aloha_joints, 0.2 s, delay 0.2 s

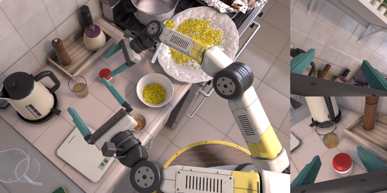R joints -25 62 15 51 34 57 94, 644 399 1046, -14 78 -60, 98 18 0, 86. L joints 79 -42 5 139 102 45 89, 355 443 1365, 86 51 -7, 50 -81 31, 110. Camera 86 348 1977, 39 -9 -92, -12 -99 4
[1.376, -0.740, 0.090, 2.433, 1.775, 0.787, 1.562, 1.00, -0.439, 1.083, 0.255, 0.898, 0.602, 0.987, 1.643, 0.78]

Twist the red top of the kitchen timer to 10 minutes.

[1.376, -0.740, 0.091, 2.433, 1.776, 0.787, 1.562, 1.00, -0.442, 1.085, 0.254, 0.906, 0.605, 0.972, 1.645, 0.78]
